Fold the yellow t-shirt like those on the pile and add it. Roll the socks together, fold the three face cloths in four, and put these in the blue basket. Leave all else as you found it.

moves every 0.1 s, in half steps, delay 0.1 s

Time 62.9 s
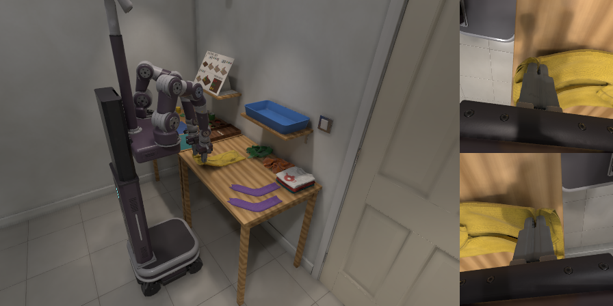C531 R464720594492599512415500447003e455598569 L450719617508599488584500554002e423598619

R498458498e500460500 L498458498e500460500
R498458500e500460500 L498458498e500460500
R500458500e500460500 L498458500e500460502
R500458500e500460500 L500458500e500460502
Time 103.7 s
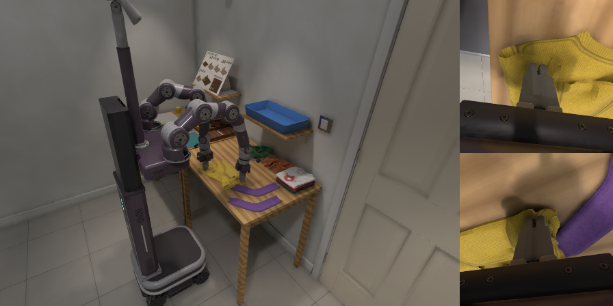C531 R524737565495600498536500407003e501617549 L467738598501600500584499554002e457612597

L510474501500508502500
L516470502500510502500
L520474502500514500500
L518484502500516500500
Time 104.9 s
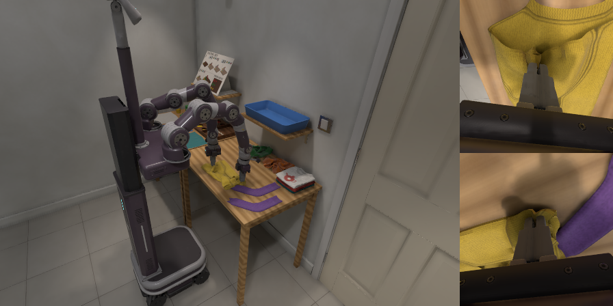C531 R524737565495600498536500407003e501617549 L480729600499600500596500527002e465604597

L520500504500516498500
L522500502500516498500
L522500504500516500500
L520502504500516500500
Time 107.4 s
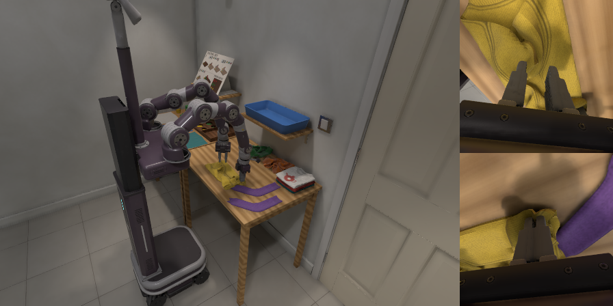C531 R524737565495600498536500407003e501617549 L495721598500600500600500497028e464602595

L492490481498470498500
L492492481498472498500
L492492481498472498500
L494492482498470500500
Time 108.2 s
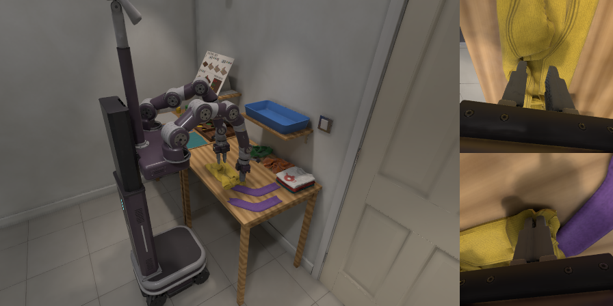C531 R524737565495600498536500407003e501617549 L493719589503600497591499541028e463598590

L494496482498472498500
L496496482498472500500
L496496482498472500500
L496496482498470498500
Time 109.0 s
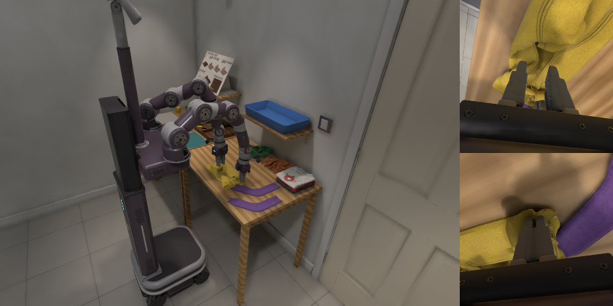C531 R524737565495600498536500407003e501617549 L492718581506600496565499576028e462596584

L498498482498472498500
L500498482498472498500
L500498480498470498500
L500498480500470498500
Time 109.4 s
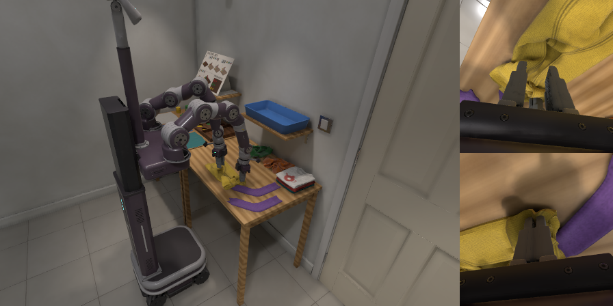C531 R524737565495600498536500407003e501617549 L493718577508600496547499588028e462596581

L500498480500472498500
L502500480500472498500
L502502480500472498500
L500502480500472498500
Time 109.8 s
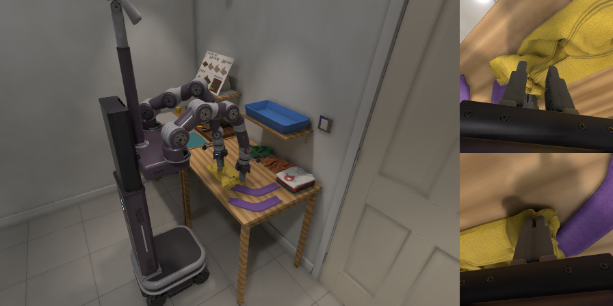C531 R524737565495600499536500407003e501617549 L493718573510599498526499597028e461596577

L500502480500470498500
L502502478500470498500
L504504478500472498500
L504506478500472498500
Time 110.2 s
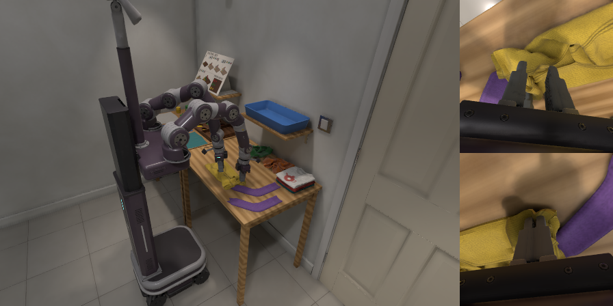C531 R524737565495600498536500407003e501617549 L494718568511599501504499600028e461597573

L504506478500470498500
L506506477500470498500
L506508477498470498500
L506510477498472498500
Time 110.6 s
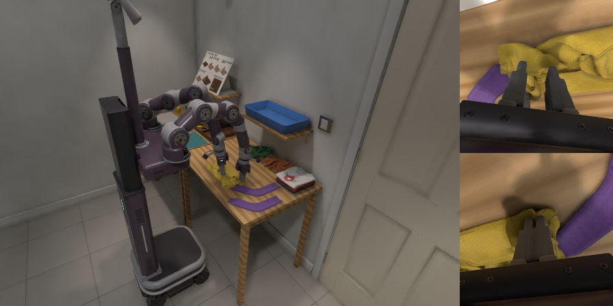C531 R524737565495600499536500407003e501617549 L496720563512599503481499598028e461600568

L508510475500472498500
L510512475500472498500
L512522475500472498500
L514532475500474498500
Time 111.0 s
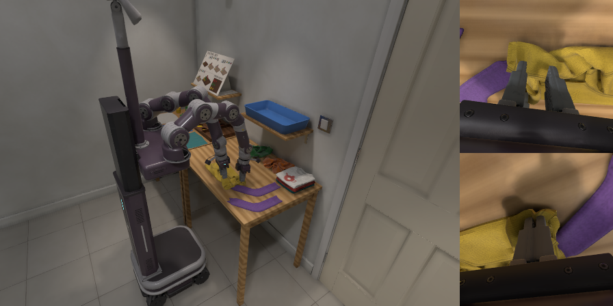C531 R524737565495600498536500407003e501617549 L498723558512599505460500592028e461604564

L512536479500480498500
L507532487500488498500
L501518494
hold
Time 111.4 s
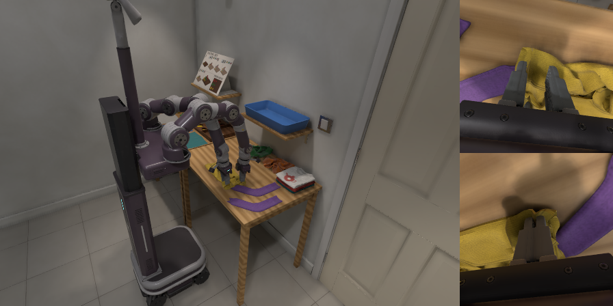C531 R524737565495600499536500407003e501617549 L501730553512599508447500585028e463613560

hold
L498498500500500500500
hold
hold
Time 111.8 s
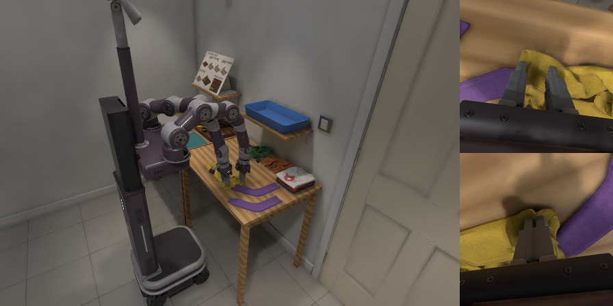C531 R524737565495600499536500407003e501617549 L501731553512599508446500584028e463613560

hold
hold
hold
L496498502
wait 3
L498502500
L500508500
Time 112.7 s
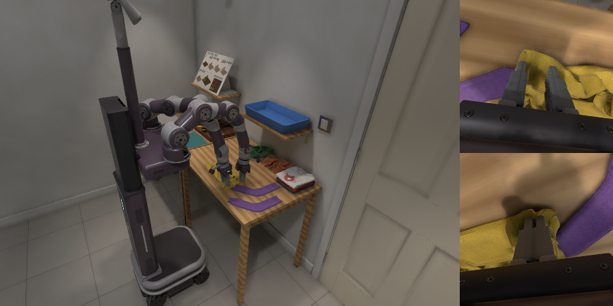C531 R524737565495600499536500407003e501617549 L501731553512599508446500584028e463613560

L500516498
L500522498
L500518498
L498512500
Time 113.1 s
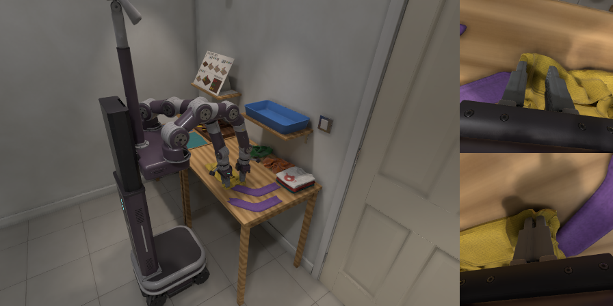C531 R524737565495600499536500407003e501617549 L501735553512599508446500584028e464617560

L498504500
hold
hold
hold
L498500500
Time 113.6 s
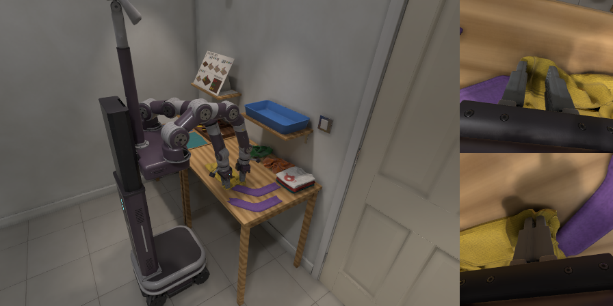C531 R524737565495600499536500407003e501617549 L501737553512599508446500584028e464618559

L498502500
hold
L498502502
L498502502
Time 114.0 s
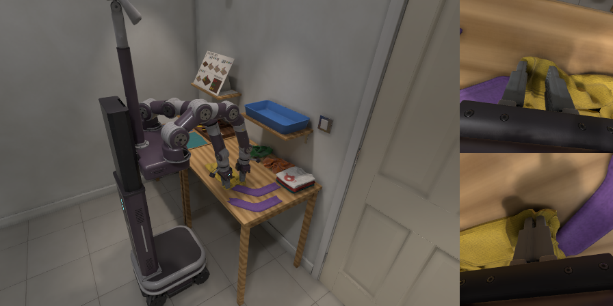C531 R524737565495600499536500407003e501617549 L501737553512599508446500584028e464619559

hold
L498502500
hold
hold
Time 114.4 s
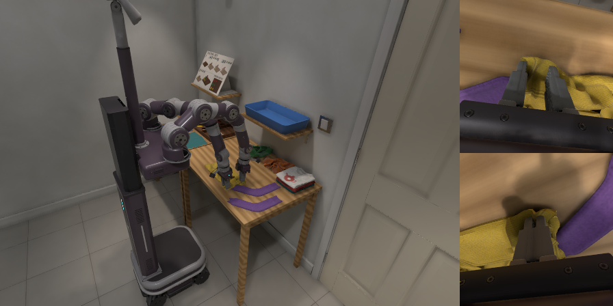C531 R524737565495600499536500407003e501617549 L501738553512599508446500584028e464619559

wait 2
L498502500
L498502502
L496502504
L494502505500500500495
L494502505
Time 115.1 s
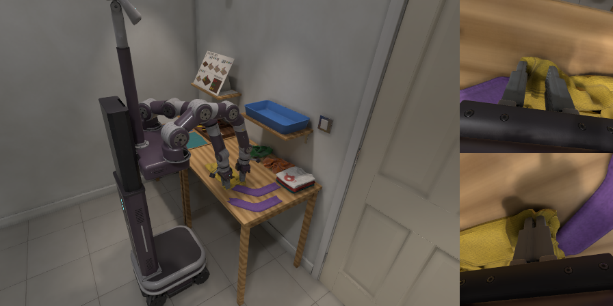C531 R524737565495600499536500407003e501617549 L501738553512599508446500584028e464620560

L495502507500500500496
L493502507
L493504507500500500496
L493504507
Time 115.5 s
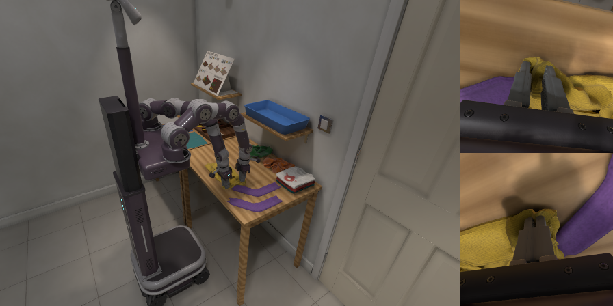C531 R524737565495600499536500407003e501617549 L501738554512599507447500585019e464619560

L493504509500498500495
L491504509
L491504509500500502494
L493504507502500502494
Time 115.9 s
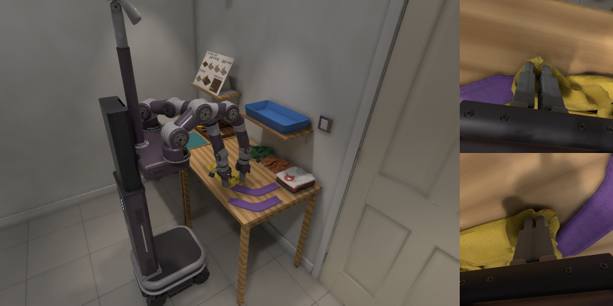C531 R524737565495600499536500407003e501617549 L500738554513599507446501584011e464619561

hold
hold
hold
L496502502500500500490
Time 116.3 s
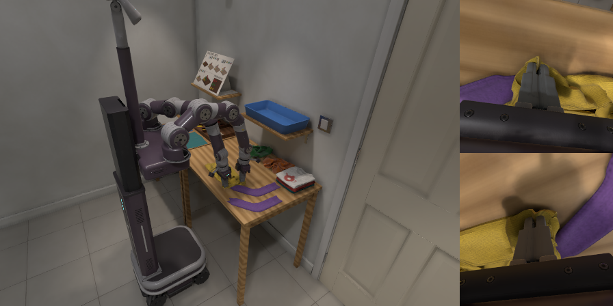C531 R524737565495600499536500407003e501617549 L500738555512599508446500584004e464619561

hold
L494504503
hold
hold
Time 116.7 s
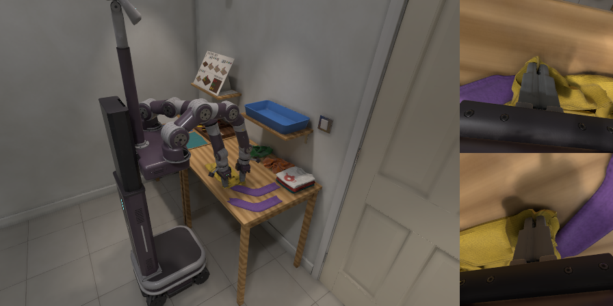C531 R524737565495600499536500407003e501617549 L500738555513599507446501584003e464619561

hold
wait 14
R498490500 L494494505
R496478502 L494480505
R495464507498500500500 L496462502502502498500
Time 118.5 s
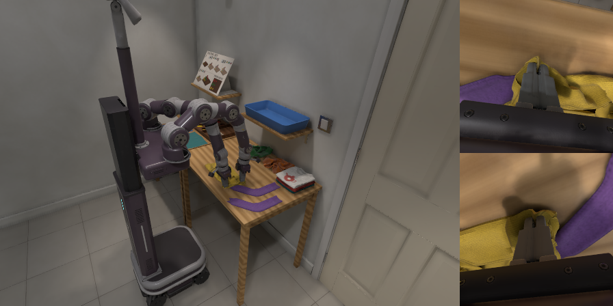C531 R524736565495600499536501407003e501616549 L500738555512599507446500584003e464618561

R495452509 L496446502504502496500
R493446511 L494440505504502498500
R491448513498498502500 L494442505504502498500
R489450515 L495446507504502498500
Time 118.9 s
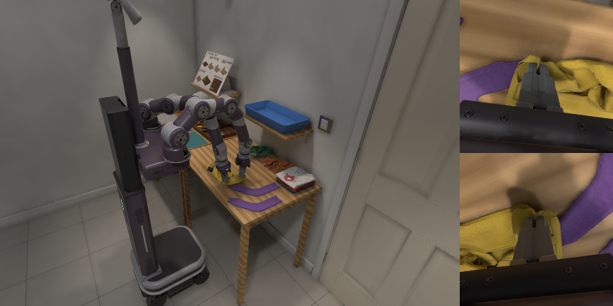C531 R523727567495600498536500407003e498608549 L500727556515599509448500585003e462609561

R489450515498498502500 L495446509504502498500
R488448519500496502500 L493444511502504498500
R486446521500494502500 L487444515
R484442526500492500500 L484444524500502500500
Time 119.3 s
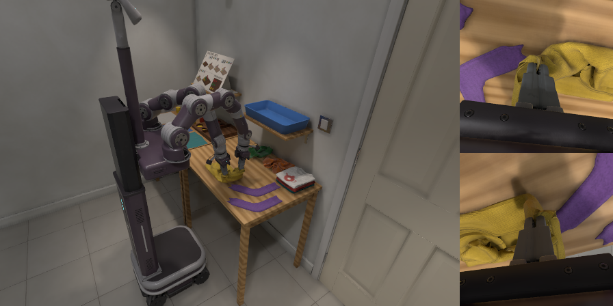C531 R521716570494600497538500408003e494600549 L499715557517598511449500586003e458598562

R481444528500492500500 L481446530500502500500
R479452530500492500500 L477452534
R477460532498492500500 L476462537500504500500
R476476537498494500500 L476476539
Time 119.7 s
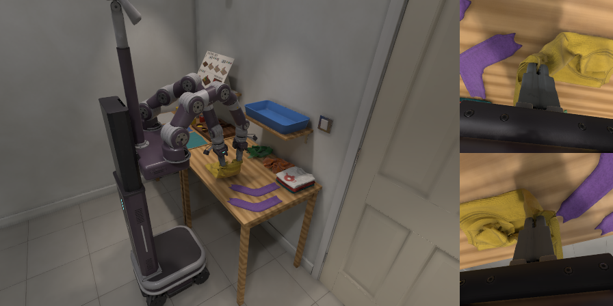C531 R518705576495600497544500410003e489592550 L495704563518598510451500587003e453587567

R476490541498494498500 L476490541500502498500
R474502543498496496500 L474500545498500496500
R471506547498500496500 L471506547498500496500
R469510549498500496500 L467510550498500496500
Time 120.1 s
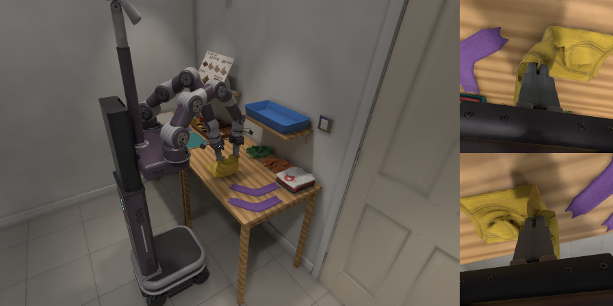C531 R513702585496600494547497412003e484592555 L491701572520598509452502588003e451582574

R469512551497500494500 L469512549497500494500
R471514547497500494500 L469514547495500494500
R472516543497498494500 L468518543495500494500
R476522541497498492500 L472524539495500494500
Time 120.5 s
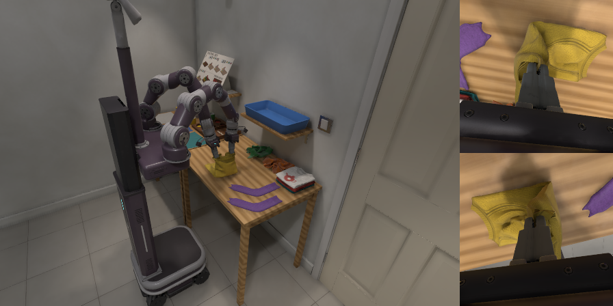C531 R507705595500600492547493412003e480596563 L485704583524597506452507588003e445584582

R478528538495500492500 L474530537497498494500
R479534536495500492500 L475534535495498492500
R479540534495500492500e490524521 L475538535495500492500e457548528
R481542534497500492500e494518521 L475542533495500492500e473544527
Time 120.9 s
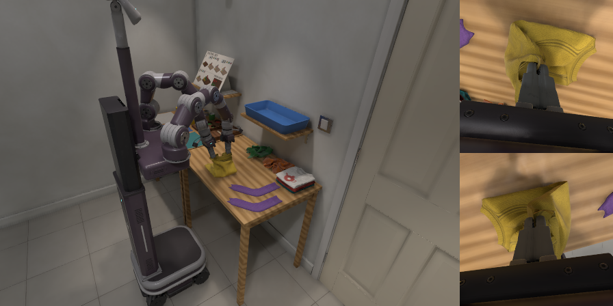C531 R502711604505599488547487413003e475604570 L480710592529596503452512587003e435592589

R483542532495498492500 L479542530495500492500
R485544528493498493500 L481548532495498490500
R486546525493500491500 L483546530493498491500
R486544523491500491500 L484544524491500493500e518536536
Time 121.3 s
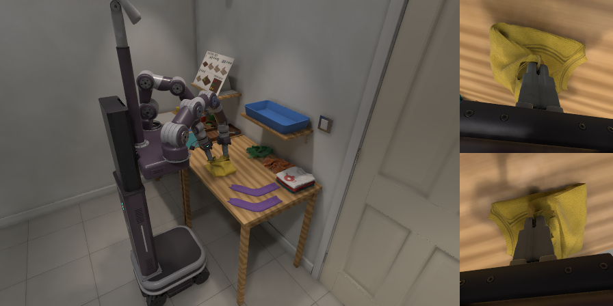C531 R499721611510598483546481413003e472614578 L476720599533594498453518586003e431601595

R488544519491498493500 L486544520491500493500
R491536513495498494500 L489534513493500495500e523530530
R493522509498500496500 L493522507496500496500e520520522
Re496530496 L496510502e511510511
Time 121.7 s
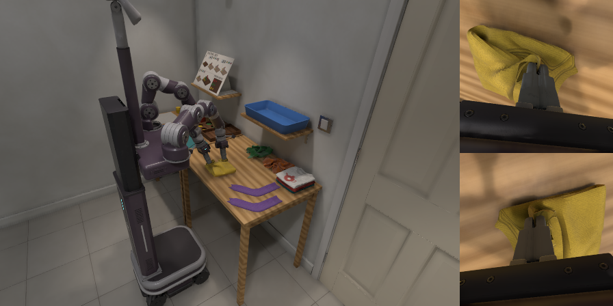C531 R497730616516596478545473415003e469627582 L473729604538592492454526585003e435609603

R500502498
Re497510494 Le504500502
hold
hold
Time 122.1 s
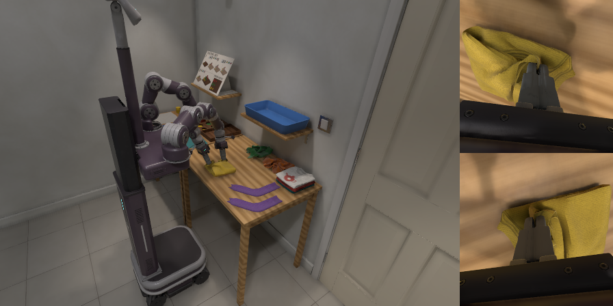C531 R496732617516596477545472415003e468630581 L473730604539592492454527585003e436610604

hold
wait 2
R500498496 L500498496
hold
L500500496
